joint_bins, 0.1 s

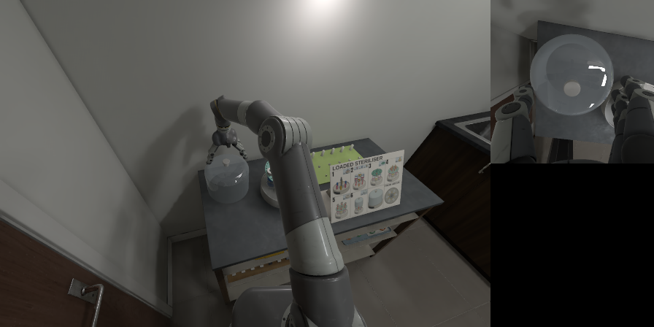R joints -7 53 23 62 -41 75 78, 749 239 239, 8 3 -100, 35 -94 0, 150, tips 0 -86 178, 30 95 176, 0 87 180, -30 93 177. Torso joints 853. Base. Camera 22 155 905, 71 -1 -70, -2 -100 0

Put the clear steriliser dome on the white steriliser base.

128 128 128 128 128 128 128 255 128 126 128 128 128 128 128 128 128 128 128 128 128 128 128 128
